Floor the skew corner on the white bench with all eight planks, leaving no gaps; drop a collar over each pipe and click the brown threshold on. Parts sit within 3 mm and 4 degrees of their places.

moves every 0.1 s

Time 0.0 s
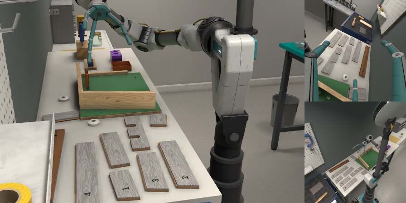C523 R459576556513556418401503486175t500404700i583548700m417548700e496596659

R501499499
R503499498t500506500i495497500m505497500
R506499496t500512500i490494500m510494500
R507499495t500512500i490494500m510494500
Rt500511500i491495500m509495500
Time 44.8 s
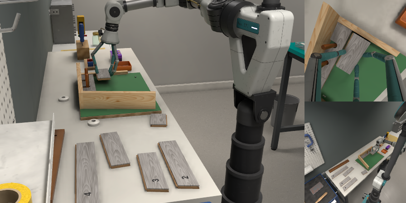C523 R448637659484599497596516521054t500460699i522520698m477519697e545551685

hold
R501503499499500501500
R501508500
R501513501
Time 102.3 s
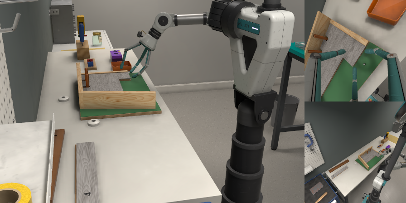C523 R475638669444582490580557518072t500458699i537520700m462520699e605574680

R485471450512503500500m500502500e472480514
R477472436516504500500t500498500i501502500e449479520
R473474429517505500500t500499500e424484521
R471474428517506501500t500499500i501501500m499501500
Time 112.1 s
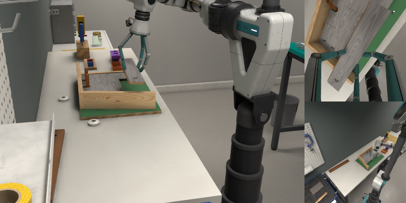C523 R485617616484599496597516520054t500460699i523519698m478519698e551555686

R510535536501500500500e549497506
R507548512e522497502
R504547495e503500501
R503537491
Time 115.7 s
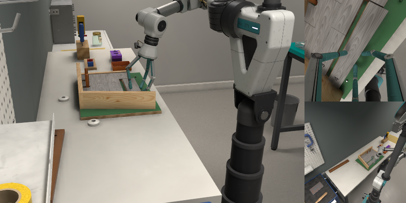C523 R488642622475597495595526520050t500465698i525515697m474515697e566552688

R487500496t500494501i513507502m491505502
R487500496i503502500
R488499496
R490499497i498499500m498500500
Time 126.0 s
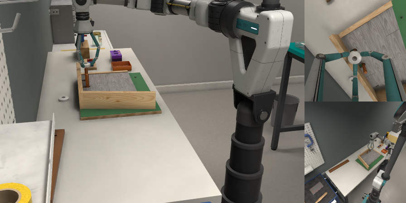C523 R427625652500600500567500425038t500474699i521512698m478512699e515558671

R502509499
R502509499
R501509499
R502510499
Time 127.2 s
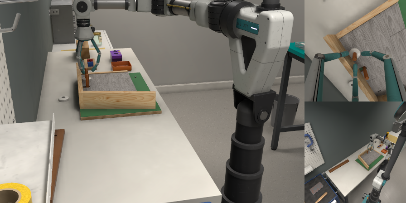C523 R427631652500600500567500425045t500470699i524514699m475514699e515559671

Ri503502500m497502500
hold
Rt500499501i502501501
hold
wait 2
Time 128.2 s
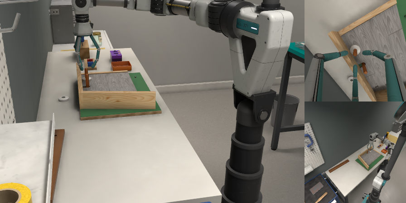C523 R425625649499600499571500429053t500467700i528516700m471516700e514558671

R481477448500478500500t500499500
R476483438500474500500t500499500i502501500m499501500
R474490433501472500500
R474496433501472501500t500499500m498501500
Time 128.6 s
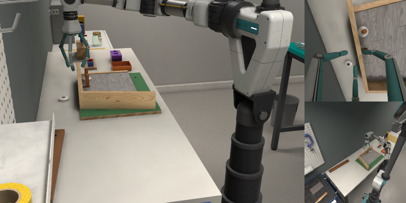C523 R417620628500600499589499454056t500466700i530517700m471517700e502558661

R475511436501473501500
R478526443500475501500m499500500
R485541458500481500500
R491547474500486500500e487514481
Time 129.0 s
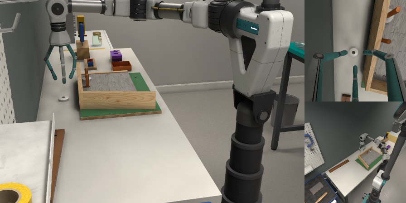C523 R409630610500600500598500480057t500465700i530517700m469518700e491560648

R497543488500492501500
R500532496
R502517499499498501500
hold
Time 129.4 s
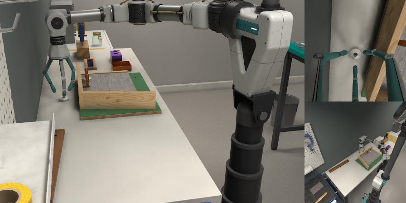C523 R408640608500600500599500486057t500465700i530517700m469518700e490564646

R502500499
hold
hold
R502508499
R502516499501501500500
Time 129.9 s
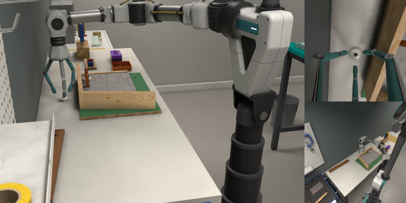C523 R408642608500600499599500486057t500465700i530517700m469518700e490564646

R502521500
R501518499
R502511500
hold
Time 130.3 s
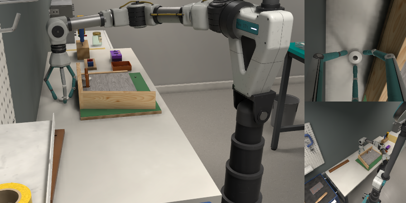C523 R408648608500600500599500485057t500465700i530517700m469518700e490567646

hold
Rt500503500i497499500m503499500
Rt500509500i492496500m508496500
Rt500512500i489494500m511494500
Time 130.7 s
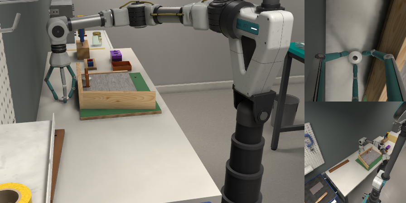C523 R409648608500600500599500485046t500472700i525515700m474515700e490567646

Rt500503499i496498499m504498499
Rt500507498i492495498m509495498
Rt500511497i487492496m513492496
Rt500512497i486491496m513492496
R501496499
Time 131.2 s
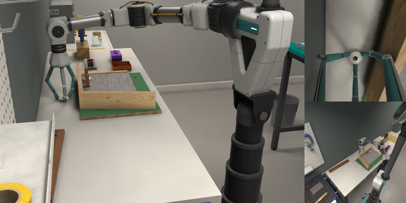C523 R409648608500600500599500485038t500475699i522513699m478513699e490567646

R501493499
R501489499
R502485499
R502481499
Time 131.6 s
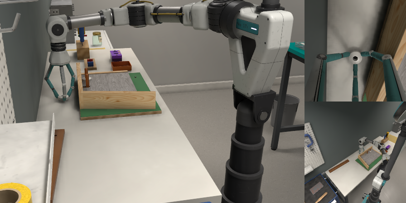C523 R408646608500600500599500485038t500475699i522513699m478513699e490566646

R502480499
R502485499
hold
hold
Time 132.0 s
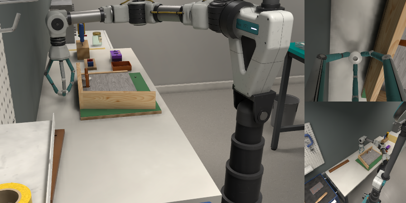C523 R408641608500600500599500485038t500475699i522513699m478513699e490564646

hold
R502488500
R502476500
R503458501500502500500
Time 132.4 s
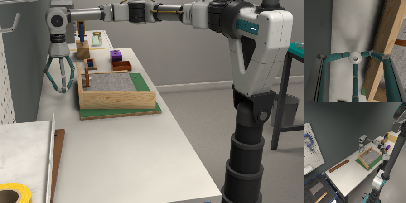C523 R409637608500600500599500485038t500475699i522513699m478513699e490563647

R507448504500505500500
R516449514500514500500
R526460525500524500500
R535477535500532500500
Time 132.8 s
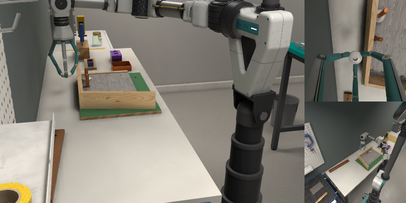C523 R414621614499600500594501467038t500475699i522513699m478513699e493558651

R538491538500535499500
R539502538500534499500t500510498i488490496
R537507536500530499500
R531508529500523499500
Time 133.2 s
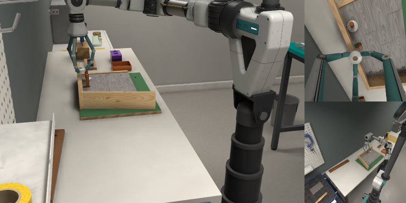C523 R427622627500600500575500434038t500475699i522512699m478513699e506558664

R523507521500516499500
R513505511500509500500
R506502504500504500500
hold
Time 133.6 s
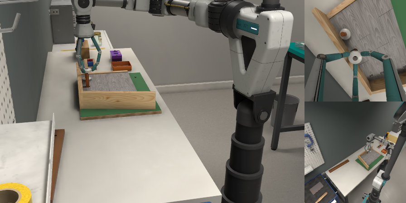C523 R431624631500600500567500426038t500475699i522512699m478513699e512558669

Rt500511497i487492496m511491497
hold
hold
R501501499
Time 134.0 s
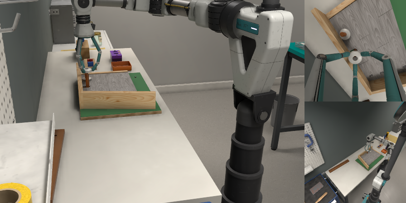C523 R431624631500600500567500426038t500475699i522513699m478513699e512558669

R501505498
R501508498
R502509499
R502509499i488490496m512492496
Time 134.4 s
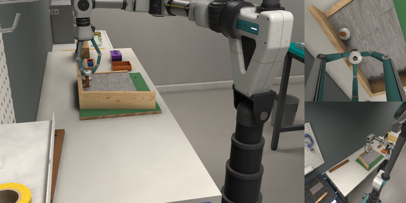C523 R431627631500600500567500426038t500475699i522513699m478513699e512559669

R502510499
R502510499
R502510499t500508498i491493497m509494497
R502507499t500503499i497498499m503498499
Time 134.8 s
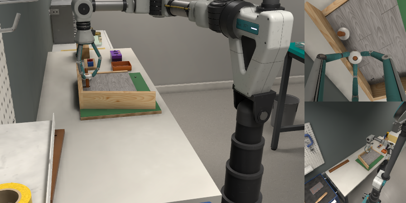C523 R431631631500600500567500426038t500475699i522512699m478513699e512560669

Rt500499500i500501500m499500500
Rt500499500i501501500m499501500
Rt500499500i501501500m498501500
Rt500498500i502501500m498501500
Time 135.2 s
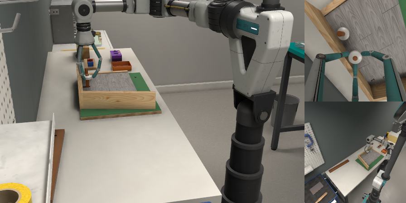C523 R431631631500600500567500426043t500473699i524514699m476514699e512560669

Rt500496500i504502500m496502500
Rt500496500
Rm496502500
Rm496502501
Rm496501501
Rm496501501
Rm496500501
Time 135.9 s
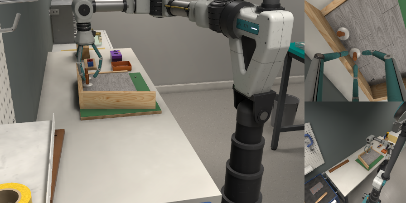C523 R431631631500600500567500426051t500468699i527516699m472517699e512560669

hold
Rm495500500
Rm495500500
hold
Rm495499501
R500497499
R500488499
R500475498501499501500t500498500i502501500m493500500
R501457493501495504500m493500500
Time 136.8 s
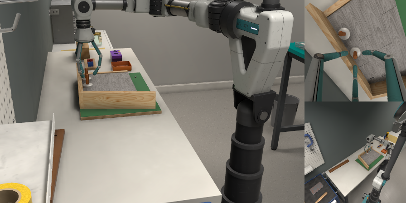C523 R431627631500600500568500426056t500467699i528516699m468517700e512559669

R503446484502490508500t500497500i503502500m494501500
R504448465502487514500t500497500m501501500
R506460445501485520500t500496500i503502500m502502500
R506476430500486524500m502501500e505496504
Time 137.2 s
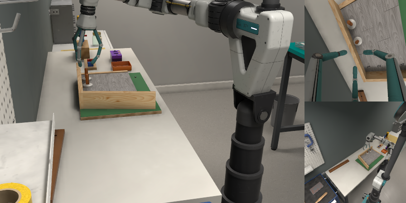C523 R430612621486599501576512436061t500464699i531518699m466518700e513557670

R507487423499487526500t500497500i503502500m499501499e503497503
R507494421498488526500e498499500
R507499421497488526500t500497500i503502500m498501500e494501496
R505500421497487526500
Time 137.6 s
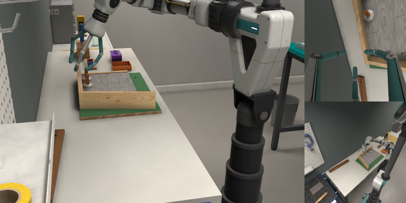C523 R430608594456590496577536447067t500460699i534520699m466520699e512556669

R505501422498487525500t500497500i503501500m498502500
R505501421498487523500i502501500m498501500
R505502422498487521500t500497500i503501500m497502500
R504502422499486518500t500497500i503502500e468505469
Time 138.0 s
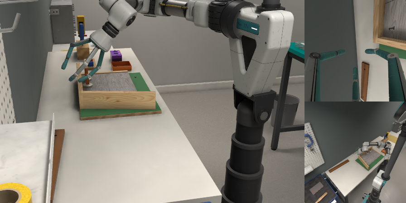C523 R429608563432572484571558459074t500456699i537521699m463522699e503558661

R503502422500484514500m498502500
R501504423503484507500t500497500i503502500m497502500
R499508423506484500500
R498516425509485491500t500497500i502501500m497501500
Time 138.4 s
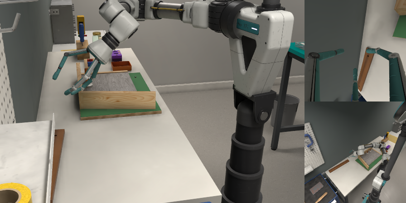C523 R429610536431568474572564475081t500453699i541523699m460524699e489560645

R498523426512486485500i502501500m498501500e464503433
R497530428514488479500e467502424
R496534430515489477500e471502414
R496538431516491474500e478508408
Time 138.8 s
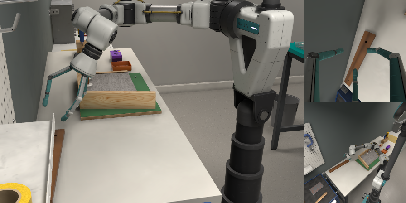C523 R428622512454586479588546496084t500452699i542524699m458524699e477560618

R495540433517492474500t500499500m499500500
R496538439516493475500
R496536446514494478500
R498528458511495483500
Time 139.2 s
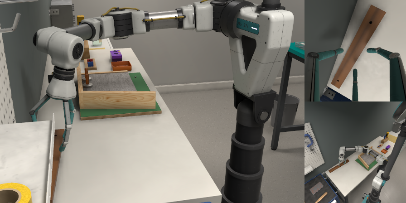C523 R429637492483598494598517511085t500451699i542524699m458524699e473564583

R498520470508497488500
R499511484504498493500
hold
R500500499500500500500
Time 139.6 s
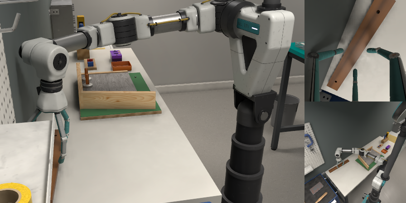C523 R429641486493600499599507514085t500451699i542524699m458524699e477566566

hold
hold
R501507500
R501515500
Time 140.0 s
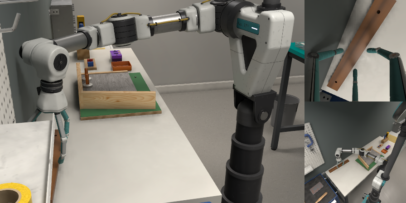C523 R428642486492600499599508514085t500451699i542524699m458524699e477566566

R501520500
R501517500
R502510500
hold
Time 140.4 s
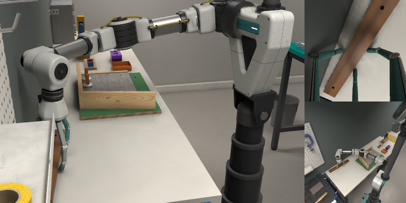C523 R428648486492600499599508514085t500451699i542524699m458524699e477569565

hold
Rt500503500i498499500m503499500
Rt500509500i493496500m508496500
Rt500512500i489494500m511495500
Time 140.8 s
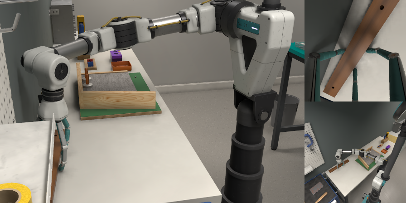C523 R428648486492600499599508514079t500455699i540523699m460522699e477569566

Rt500512500i489494500m511495500
Rt500498500i490494500m499500500
Ri490493500
Rt500502500i500499500m500498500
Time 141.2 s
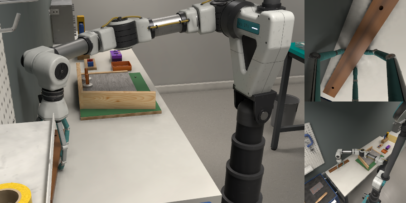C523 R429648487492600499599508514070t500455699i531519699m463521699e477569565

Rt500511499i494495499m510494499
Rt500517498i487491497m519490497
Rt500520496i481487495m522487495
Rt500520496m515487496
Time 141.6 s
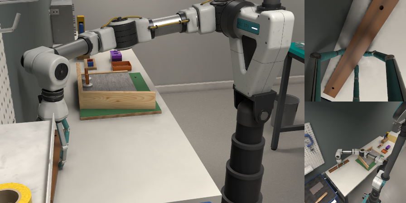C523 R428648486492600499599508514057t500458699i524519698m476520698e477569565

R502497499t500522496i488486496m509486497
R502494499t500521497i491485497m507485498
R501489499i487487496m513487496
R501484499
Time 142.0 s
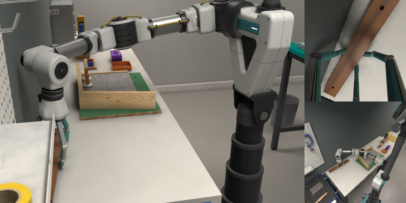C523 R428647486492600499599508514056t500458699i524519698m476519698e477569566

R501480500
R502479500i489486496m510487496
R502484500
Ri490485496m509486497
